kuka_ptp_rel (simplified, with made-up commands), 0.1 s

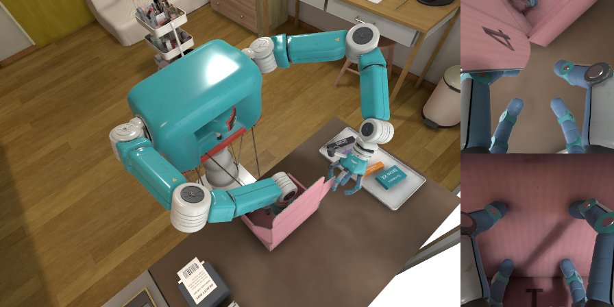R joints 98 19 -102 85 98 -62 38, 429 4 775, 0 0 -100, 71 70 0, 83, tips 0 -48 123, 49 0 123, 0 48 123, -49 0 123. L joints 90 64 -97 94 133 -46 28, 507 186 874, 3 -57 -82, -100 -4 -1, 50, tips 0 32 123, 32 0 123, 0 -32 123, -31 0 123. Torso joints 369. Base. Camera 690 -262 1739, -51 25 -82, 61 78 -14

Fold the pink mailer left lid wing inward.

R: PTP_REL {A1 0.09, A2 0.12, A3 0.04, A4 0.14, A5 0.03, A6 -0.02, A7 0.02}
R: GRIP(87.7)
L: PTP_REL {A1 1.47, A2 0.91, A3 -1.83, A4 3.32, A5 -0.59, A6 2.12, A7 1.72}
L: GRIP(49.7)
